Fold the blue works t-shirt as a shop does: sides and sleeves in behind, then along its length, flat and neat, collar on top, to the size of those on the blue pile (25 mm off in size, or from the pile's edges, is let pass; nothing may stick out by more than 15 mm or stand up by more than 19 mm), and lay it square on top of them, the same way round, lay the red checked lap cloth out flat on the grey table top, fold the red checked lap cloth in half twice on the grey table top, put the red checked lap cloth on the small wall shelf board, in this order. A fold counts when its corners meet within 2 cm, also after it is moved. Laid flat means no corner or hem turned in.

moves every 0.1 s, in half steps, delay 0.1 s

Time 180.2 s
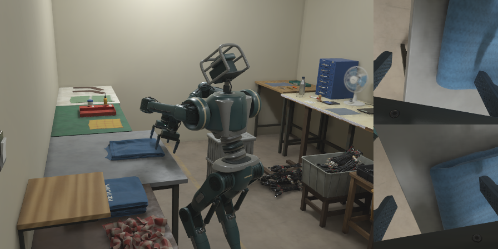C518 R467712769472596492408471474110e528624821 L453712816472595492408470474110e442635755

R507526505e504528512 L503526500
R505520503e501526508 L503520500
R503514502e501520506 L500514500
R503506500500500503500e500508503 L500506500
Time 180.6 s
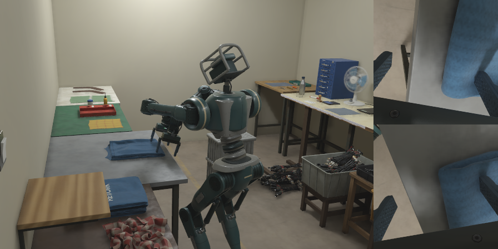C518 R468717770472596492408471473110e528629823 L454717816471595492408470474110e443638756

Re502504504
R500500500500500500500
hold
hold
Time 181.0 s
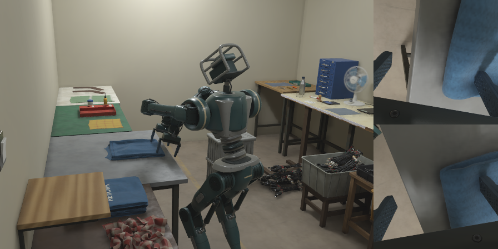C518 R468717769471595492408470473110e529630823 L454717816471595492408470474110e443638756

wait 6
L500502500
R500502500
L500504500
R500502500
R499502502 L498504499
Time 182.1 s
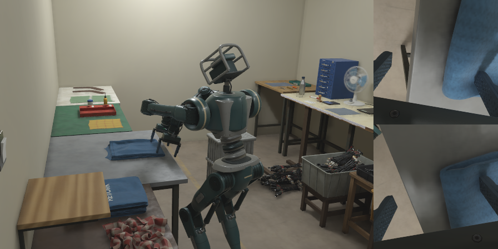C518 R468717769471595492408470473110e529630823 L454717816471595492408470474110e443638756

hold
R498502499 L497504500
hold
R500504500 L500502500
